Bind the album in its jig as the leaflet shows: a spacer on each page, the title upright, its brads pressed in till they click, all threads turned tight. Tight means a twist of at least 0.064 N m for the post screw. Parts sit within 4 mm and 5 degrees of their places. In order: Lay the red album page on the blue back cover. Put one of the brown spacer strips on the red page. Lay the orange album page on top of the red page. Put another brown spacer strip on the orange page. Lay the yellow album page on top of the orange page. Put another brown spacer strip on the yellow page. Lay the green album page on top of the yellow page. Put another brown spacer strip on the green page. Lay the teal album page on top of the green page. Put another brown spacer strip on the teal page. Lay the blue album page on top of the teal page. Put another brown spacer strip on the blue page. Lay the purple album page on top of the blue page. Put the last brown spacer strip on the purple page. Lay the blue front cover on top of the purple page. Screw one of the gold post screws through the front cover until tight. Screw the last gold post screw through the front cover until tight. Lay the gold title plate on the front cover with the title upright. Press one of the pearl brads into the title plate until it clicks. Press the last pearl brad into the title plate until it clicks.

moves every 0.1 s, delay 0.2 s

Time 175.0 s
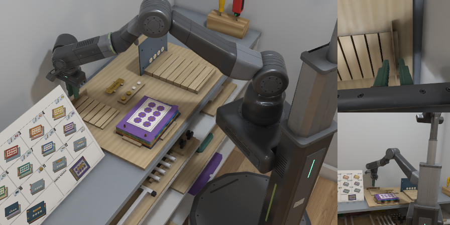C544 R409775561496600503415495552017e491673539

R501509500
R501504500
hold
hold
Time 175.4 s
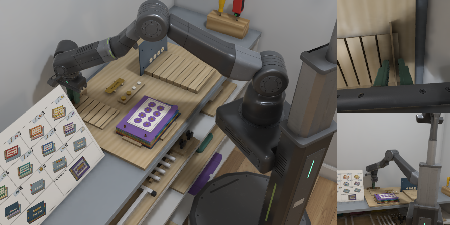C544 R409780561496600503415495552017e490676539

R501498499500500500483
hold
hold
R502499500
hold
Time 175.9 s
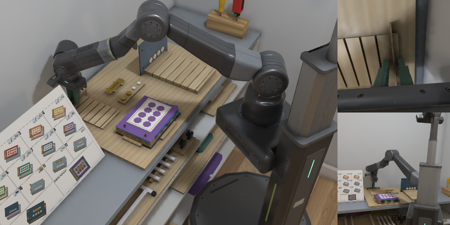C544 R409780561496600503415495552017e490676539

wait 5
R501499499
hold
hold
R502489499500501500500
R505480499499503500500
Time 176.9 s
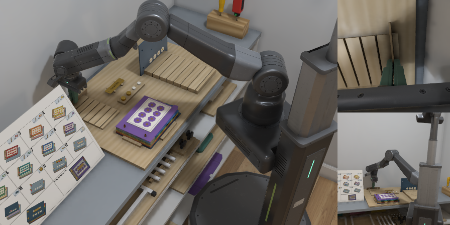C544 R409780561496600503415495553002e490676539

R513472496498509500500
R523471493496516499500
R533478486495522499500
R540487481494526498500
